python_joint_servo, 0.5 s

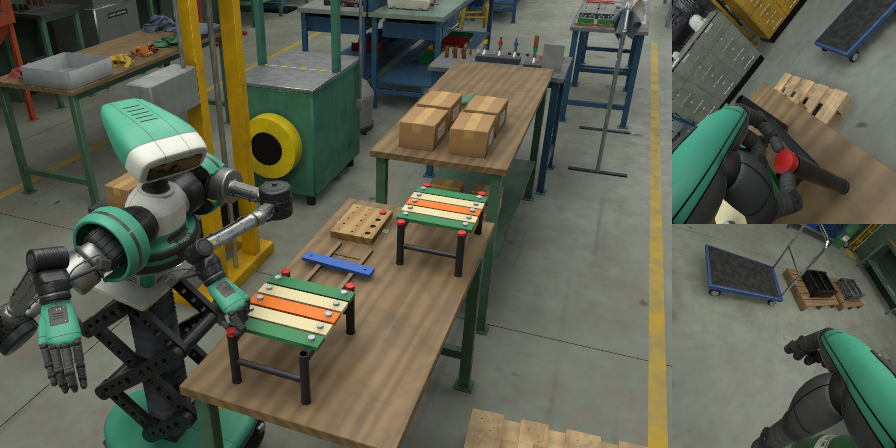R joints -31 62 91 119 64 -110 32, 287 -577 305, 0 1 -100, 70 -71 0, 96, tips 15 -12 123, 21 106 124, 4 106 125, -13 107 122, -28 104 102. L joints 102 -5 -90 98 50 -87 83, 412 -211 156, 8 1 -100, -93 35 -8, 13, tips 17 -28 106, 18 -66 108, 7 -45 63, -10 -42 56, -22 -41 51. Torso joints 199. Base. Camera 1175 -1304 1179, -35 80 -48, 92 39 -2
right.servo_j([-0.547, 1.087, 1.592, 2.083, 1.123, -1.922, 0.550])
right.gripper.move(0.096)
right.move_thumb(0.015, -0.012, 0.123)
right.move_index(0.021, 0.106, 0.124)
right.move_middle(0.004, 0.106, 0.125)
right.move_ring(-0.013, 0.107, 0.122)
right.move_little(-0.028, 0.104, 0.102)
left.servo_j([1.783, -0.094, -1.563, 1.708, 0.881, -1.519, 1.455])
left.gripper.move(0.013)
left.move_thumb(0.017, -0.028, 0.106)
left.move_index(0.018, -0.066, 0.108)
left.move_middle(0.007, -0.045, 0.063)
left.move_ring(-0.010, -0.042, 0.056)
left.move_little(-0.022, -0.041, 0.051)
torso.move(0.199)
base.move(0.000, 0.000, 0.000)

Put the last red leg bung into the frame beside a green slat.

right.servo_j([-0.548, 1.085, 1.590, 2.085, 1.122, -1.920, 0.550])
left.servo_j([1.836, 0.102, -1.485, 1.803, 0.962, -1.573, 1.409])
left.gripper.move(0.021)
left.move_thumb(0.016, -0.022, 0.106)
left.move_index(0.017, -0.072, 0.107)
left.move_middle(0.007, -0.043, 0.071)
left.move_ring(-0.010, -0.039, 0.062)
left.move_little(-0.021, -0.039, 0.057)
torso.move(0.200)
